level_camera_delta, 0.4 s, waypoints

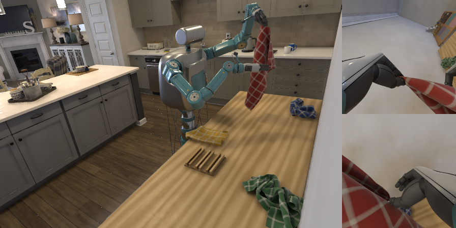R 534 367 1333, 85 15 51, 51 0 -86, 32, tips 15 23 125, 21 70 125, 4 70 125. L 546 136 1405, 28 73 -62, 28 56 78, 0, tips 14 -37 126, 17 -51 126, 3 -48 126. Base. Camera 1616, -5 43 90, 99 11 0

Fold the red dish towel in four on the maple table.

R515499503500500500499t500501499i500500500m500500500 L500500500t503473489i503516494m501508496 B500500500
